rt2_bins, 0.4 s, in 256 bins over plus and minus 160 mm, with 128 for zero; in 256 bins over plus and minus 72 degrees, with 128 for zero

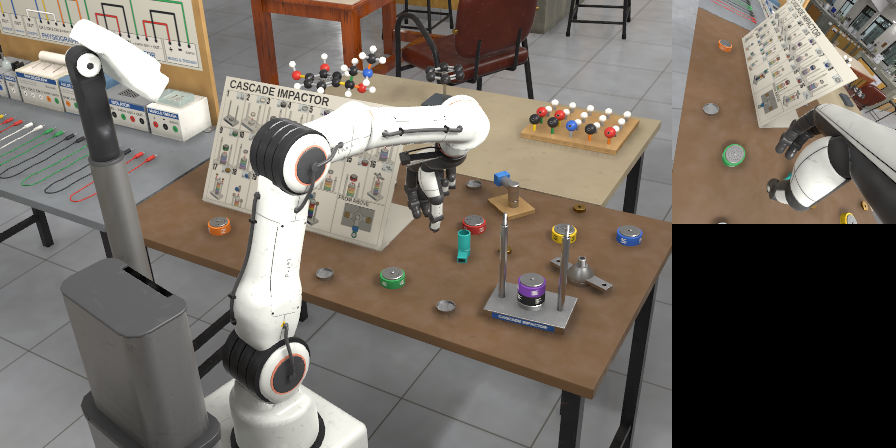R 599 84 172, -2 -4 -100, 47 88 -4, 45, tips 21 33 177, 33 99 178, 9 100 178, -14 57 94, -30 56 85. Base. Camera -579 -875 1083, 59 62 -52, 69 -72 -7

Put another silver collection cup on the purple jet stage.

0 77 176 104 130 127 118 170 128 128 128 128 128 128 128 128 128 128 128 128 128 128 128 128 128 128
